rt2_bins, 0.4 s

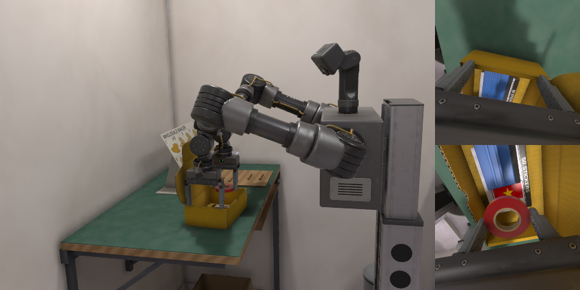R 483 -27 99, 0 0 -100, 100 -9 0, 72. L 512 133 86, 0 0 -100, 100 -10 0, 110. Base. Camera 98 1395 553, 27 -94 -20, -96 -27 -4

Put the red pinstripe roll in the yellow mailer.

0 130 127 95 128 128 128 107 128 128 128 128 128 128 0 128 128 128
